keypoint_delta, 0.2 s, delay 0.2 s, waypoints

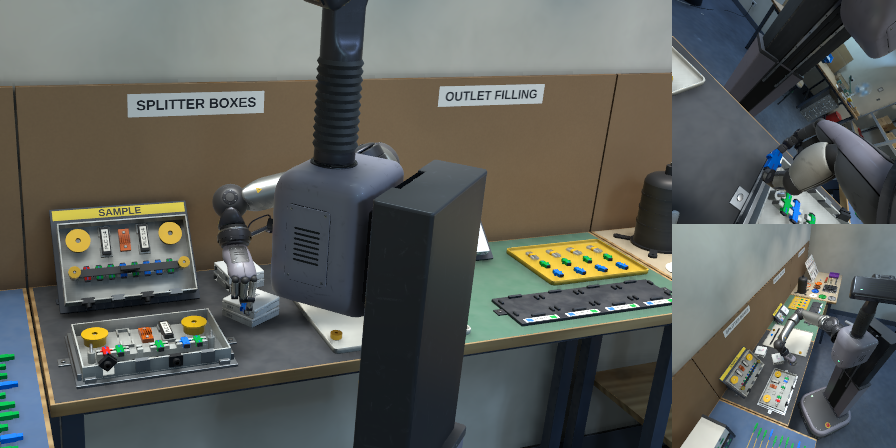R -126 763 1541, 1 100 0, 30 0 -95, 16, tips 13 19 105, 13 59 105, 5 37 54, -8 34 49. Base. Camera 857, 2 36 93, 100 -6 0

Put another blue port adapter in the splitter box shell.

R391510460503500486493500514t501514497i502487497m500502499r500501499 B500500501
